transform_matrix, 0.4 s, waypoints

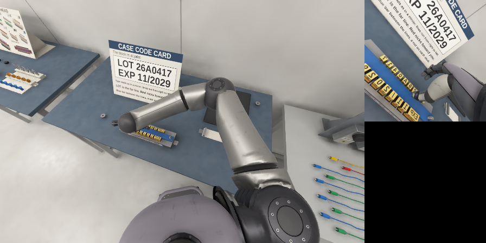R 462 78 97, 2 -2 -100, 87 -49 3, 41, tips 12 13 105, 20 66 105, 5 66 106, -8 34 55. Base. Head -10 59. Camera 118 -12 645, 51 -9 -86, -18 -98 0
matrix: 0.489 0.872 0.021 0.462 0.872 -0.488 -0.024 0.078 -0.011 0.030 -0.999 0.097; gripper: 0.041; thumb: 0.012 0.013 0.105; index: 0.020 0.066 0.105; middle: 0.005 0.066 0.106; ring: -0.008 0.034 0.055
base: 0.000 0.000 0.000
head: -0.181 1.027

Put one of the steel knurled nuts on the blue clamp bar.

matrix: 0.424 0.905 0.015 0.484 0.906 -0.424 -0.016 -0.095 -0.008 0.021 -1.000 0.098; gripper: 0.040; thumb: 0.013 0.012 0.105; ring: -0.008 0.033 0.055
head: -0.182 1.027
